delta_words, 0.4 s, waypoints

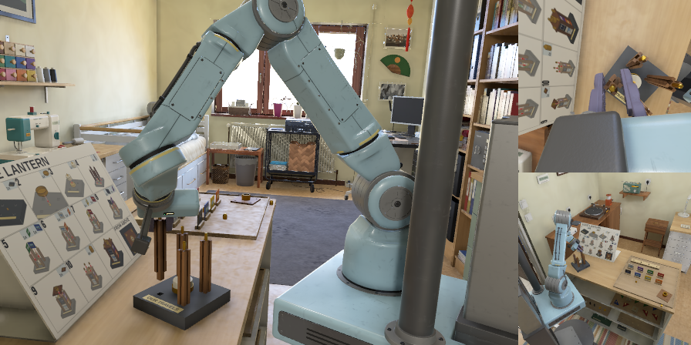R -185 258 755, -15 77 61, 97 0 24, 21. Base. Camera 413, 1 19 98, 100 -4 0

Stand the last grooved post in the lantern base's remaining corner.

R right 2 down 11 near 15 cw 1 close 21 B500500500
